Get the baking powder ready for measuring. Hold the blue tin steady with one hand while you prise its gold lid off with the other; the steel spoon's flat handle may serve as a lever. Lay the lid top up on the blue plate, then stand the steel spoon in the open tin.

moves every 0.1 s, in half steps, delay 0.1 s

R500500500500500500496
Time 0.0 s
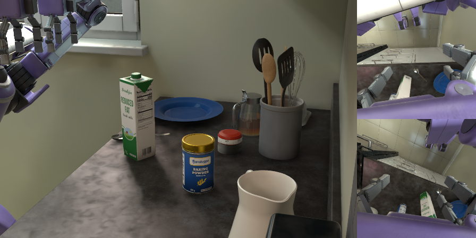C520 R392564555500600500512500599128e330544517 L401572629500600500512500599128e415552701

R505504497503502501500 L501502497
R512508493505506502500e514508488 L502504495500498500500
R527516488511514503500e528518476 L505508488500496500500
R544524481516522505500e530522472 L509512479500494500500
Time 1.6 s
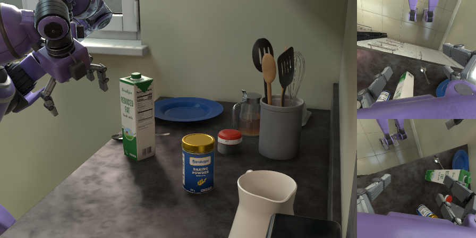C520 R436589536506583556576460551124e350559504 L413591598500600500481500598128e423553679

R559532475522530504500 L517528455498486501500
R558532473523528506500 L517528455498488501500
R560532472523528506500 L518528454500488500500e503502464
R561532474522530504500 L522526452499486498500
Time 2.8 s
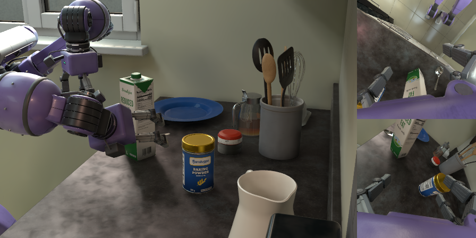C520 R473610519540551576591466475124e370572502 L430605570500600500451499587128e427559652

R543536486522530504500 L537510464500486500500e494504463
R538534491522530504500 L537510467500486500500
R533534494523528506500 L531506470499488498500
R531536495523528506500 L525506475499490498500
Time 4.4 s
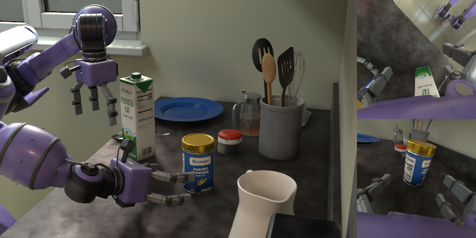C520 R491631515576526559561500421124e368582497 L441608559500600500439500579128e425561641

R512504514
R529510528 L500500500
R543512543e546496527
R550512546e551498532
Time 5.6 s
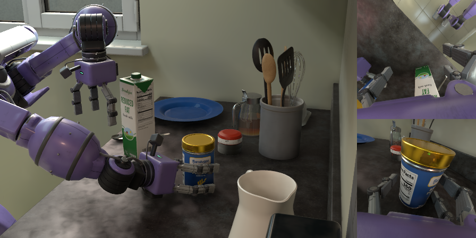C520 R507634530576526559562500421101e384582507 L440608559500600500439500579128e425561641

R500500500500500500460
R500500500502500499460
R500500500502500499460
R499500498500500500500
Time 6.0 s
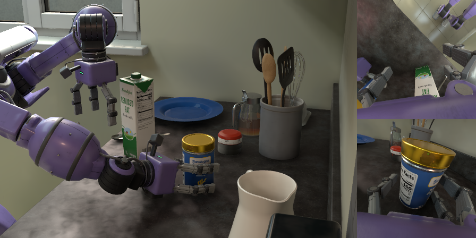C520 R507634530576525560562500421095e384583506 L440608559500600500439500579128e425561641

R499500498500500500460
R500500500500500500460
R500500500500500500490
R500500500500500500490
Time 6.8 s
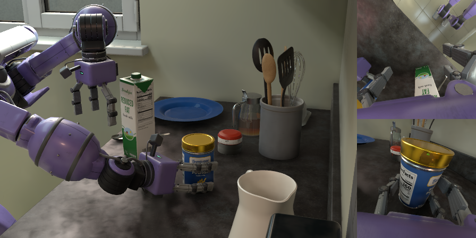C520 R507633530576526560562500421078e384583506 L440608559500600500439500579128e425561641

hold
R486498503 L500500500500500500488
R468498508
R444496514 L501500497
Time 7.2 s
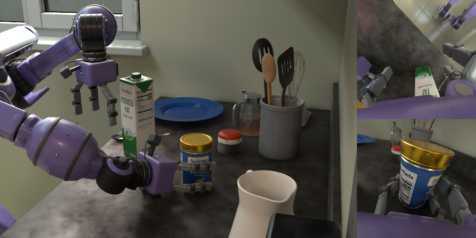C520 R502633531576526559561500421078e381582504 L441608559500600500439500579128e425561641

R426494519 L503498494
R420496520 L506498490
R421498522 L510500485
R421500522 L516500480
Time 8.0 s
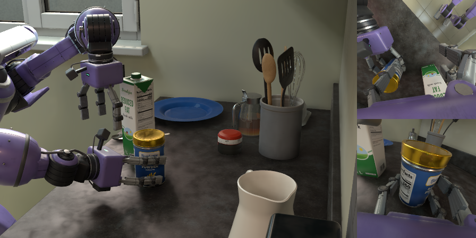C520 R469633540576525559561500421079e345594485 L447607551500600500439500579116e422565630

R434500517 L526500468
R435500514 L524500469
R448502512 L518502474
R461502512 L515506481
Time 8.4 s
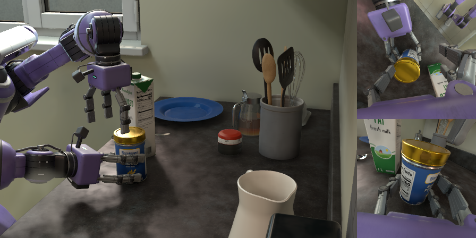C520 R458633543576526559561500421078e331602483 L452607545500600501439499579116e417568618

R469504510 L510512490
R478504505 L504516495
R488504504 L502516499
L502514499
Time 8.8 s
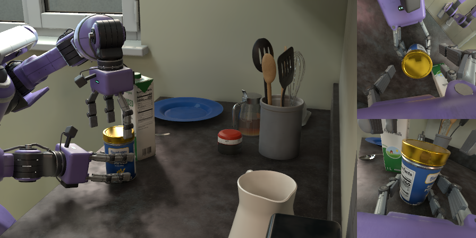C520 R452633544576526560561500421078e326603483 L453610544500600500439500579116e417570617

L502510499
L500506500
hold
hold
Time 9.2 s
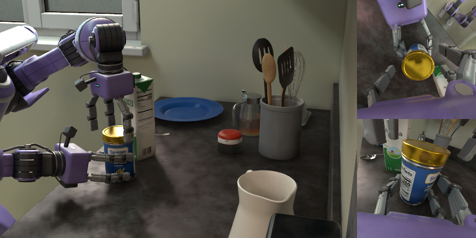C520 R452633544576526560562500421078e326603483 L453612544500600500439500579116e418571618

hold
R502504499498500501515 L503500501500500500487
L505500502
L507500505
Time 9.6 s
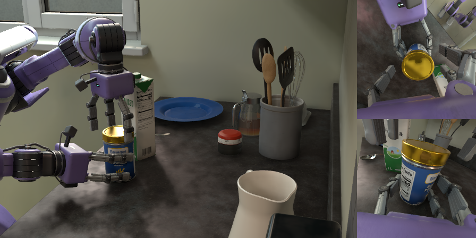C520 R452633544576526560562500421079e326602483 L454612544500600500439500579116e418571618

L508502507
R506502503 L508500507
R509502509 L505500504
R512500509 L504500503
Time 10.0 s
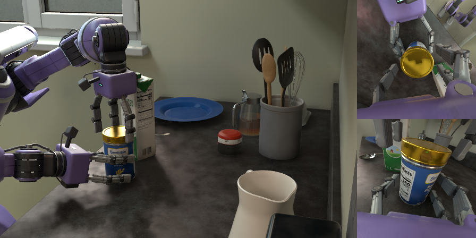C520 R453634545576526560562500421093e328602483 L455612545500600500439500579103e419571619

R511500508
hold
hold
hold
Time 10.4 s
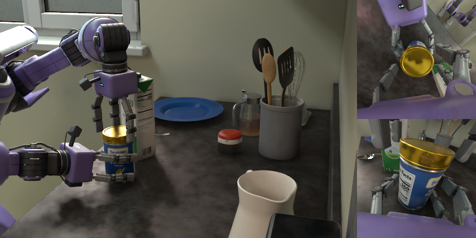C520 R455634546576526560562500421093e329601483 L455612546500600500439500579103e419571619

R500500500500500500460 L499500498500500500460
R500500500500500500460 L500500500500500500460
R500500500500500500460 L500500500500500500460
hold
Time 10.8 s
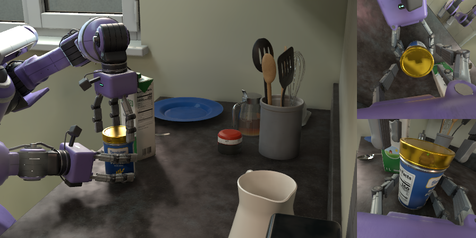C520 R455634546576526559562500421092e329601483 L455612545500600500439500579103e419571619

hold
R500500500500500500460 L500500500500500500460
R500500500500500500490 L500500500500500500490
R500500500500500500490 L500500500500500500490
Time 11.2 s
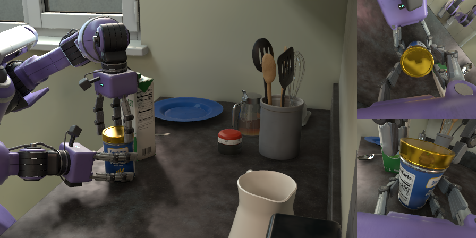C520 R455634546576526560562500421078e329601483 L455612545500600500439500579083e419571619

R500500500500500500490 L500502500500500500490
hold
hold
hold
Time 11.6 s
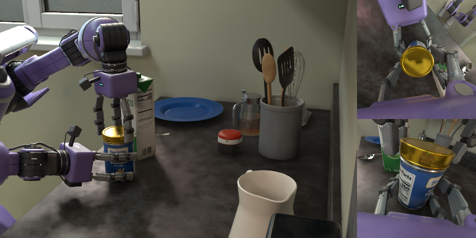C520 R455634546576526560562500421077e329601483 L455612545500600500439500579082e419571619

hold
L500492500
L500484500
L500472500
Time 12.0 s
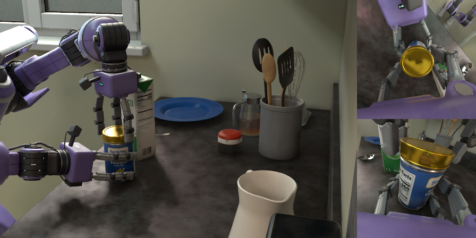C520 R455634546576526560562500421077e329601483 L455609546500600500439500579082e418570618

L495468503
L476466519500502500500
L457468542500504500500
R501500502 L440478562499506503500
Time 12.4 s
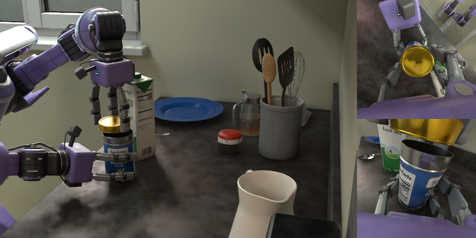C520 R455634546576526560562500421077e329601483 L450603550501600500440500580082e419565625

L428488573499506503500e532460610
L429496584501508502500e525466609
L437500590502508504500e520478605
L455504597502510504500
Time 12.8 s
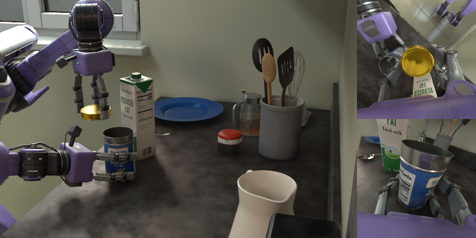C520 R455634546576526560562500421077e330601483 L434602570501600500445501584082e425557649

L472508604502510504500
L489512606502510504500
L505516606502510504500e508512604
L521518602501510502500
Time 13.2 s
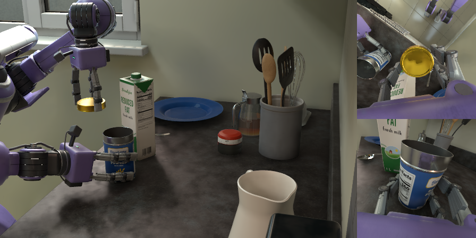C520 R455634546576526560562500421077e330601483 L432604590501600500451501587082e428558673

L535520599501508502500
L548520594501508502500
L557522590503508501500e496528577
L563522584503506501500e493526567
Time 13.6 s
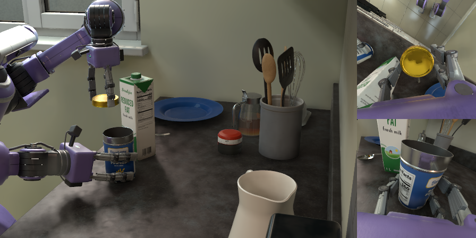C520 R455634546576526560562500421077e330601483 L442609611500600500457500590082e428565692

L567522578502506499500e495528557
L574522574502506499500e494526548
L576524573502506499500
L576522573500506500500
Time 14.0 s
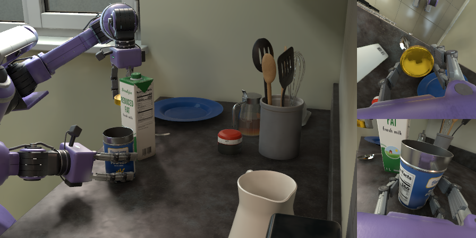C520 R455634546576526560562500421077e330601483 L460614630499600500462500593082e427571704

L577522572499506498500
L577522572501504497500
L576522570502504499500
L576522570502506499500e497514515
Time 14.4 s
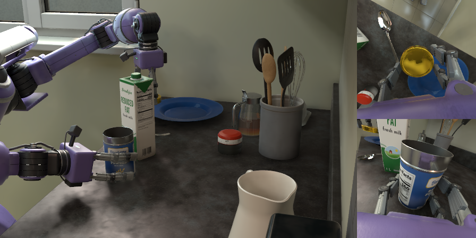C520 R455634546576526559562500421077e329601483 L475619644499600500465500594082e426577710

L575524571501506497500
L575526571501506497500
L575530571501506497500
L572532566501504497500
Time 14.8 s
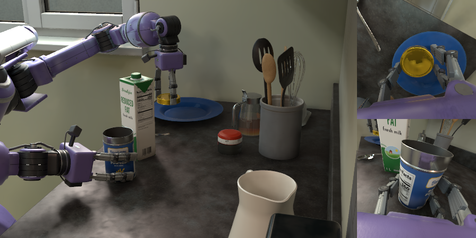C520 R455634546576526559562500421077e329601483 L491625661499600500470500595082e427581712

L564530561499504498500
L547522545
L529514525502502499500
L514506509
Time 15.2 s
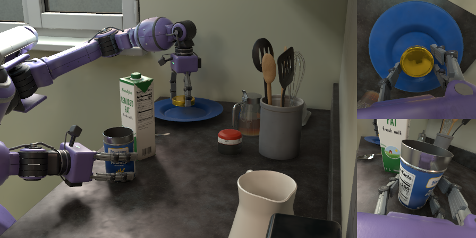C520 R455634546576526559562500421077e329601483 L501630671499600500473500596082e429585711

L504502500
L500500500
hold
hold
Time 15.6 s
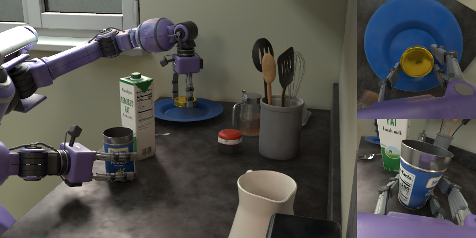C520 R455634546576526560562500421077e330601483 L502630672500600500473500596082e429585710

L500510496
L500522491
L500534487
L500540487e503508501
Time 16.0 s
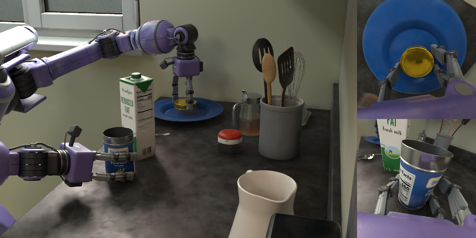C520 R455634546576526560562500421077e330601483 L502634670500600500473500596082e430587711

L500534491
L500520496
L500510500
L501508502500500500500
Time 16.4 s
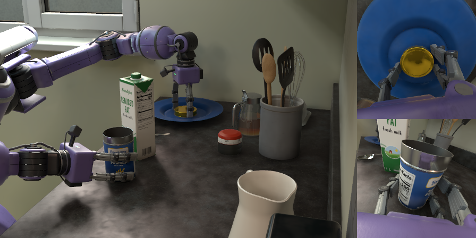C520 R455634546576526560562500421077e330601483 L502639668500600500473500596082e430588711

L501508502
hold
L501508502500500500515
hold
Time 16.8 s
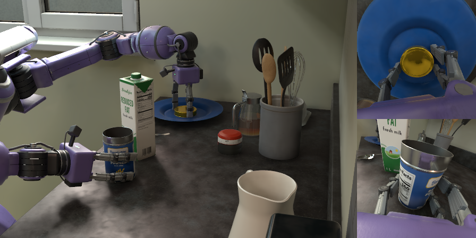C520 R455634546576526560562500421077e330601483 L502639668500600500473500596082e430588711

hold
hold
hold
hold
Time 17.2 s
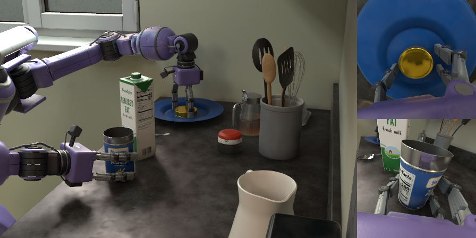C520 R455634546576526560562500421077e330601483 L502640669500600500473500596098e430588711

hold
hold
L500486500
L498470496
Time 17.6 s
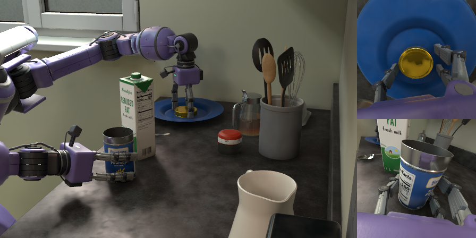C520 R455634546576526560562500421077e330601483 L502638669500600500473500596098e430588711

L492452481
L485446463
L473464437
L463490415
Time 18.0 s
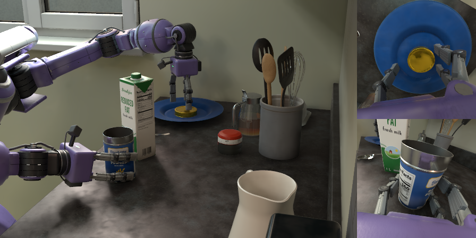C520 R455634546576526560562500421077e330601483 L498629661500600500473500596097e430584708

L460502405
L460500404e510488467
L459500406
L460500408
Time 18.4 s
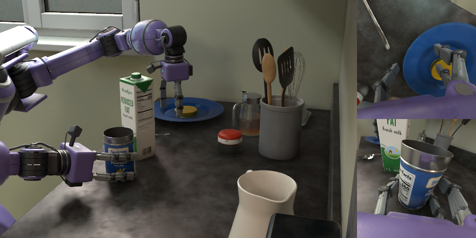C520 R455634546576526560562500421077e330601483 L488629637500600501472500596097e433582700

L462500412
L465500419
L474500439
L485500463
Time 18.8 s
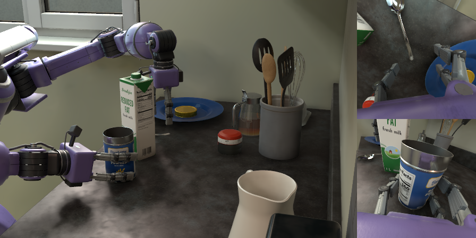C520 R455634546576526560562500421077e330601483 L482629621500600500473500596098e436581691

L494502485
L498502496
hold
hold
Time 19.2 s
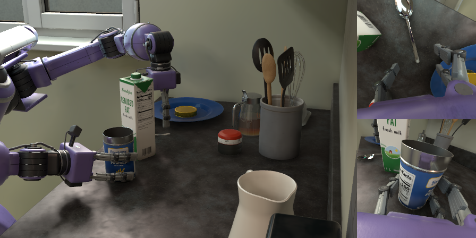C520 R455634546576526560562500421077e329601483 L481629620500600500473500596098e436581690

L501504502500496500460
L500512500500492500460
L498524501500486500460e499498503
L498530501500480500500e502506504
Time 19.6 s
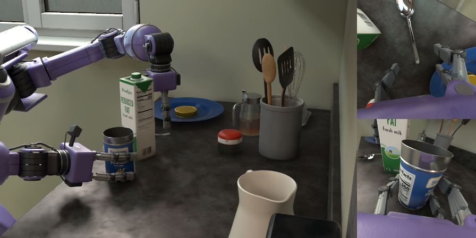C520 R455634546576526560562500421077e330601483 L481632620500600500467500594094e436581690

L499532498500482500460e503514505
L499536498500486500460e504512503
L500530500500492500476
L500520500
